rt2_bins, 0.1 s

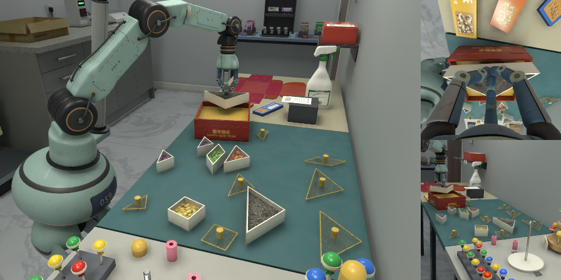R 332 468 130, 2 -10 -99, 94 -34 5, 0, tips 0 -7 146, 6 2 146, -8 5 147. Base. Camera 653 -774 537, -27 86 -44, 95 30 0

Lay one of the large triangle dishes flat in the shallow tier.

0 128 128 128 127 127 127 254 128 128 128 128 128 128 128 128 128 128 128 128
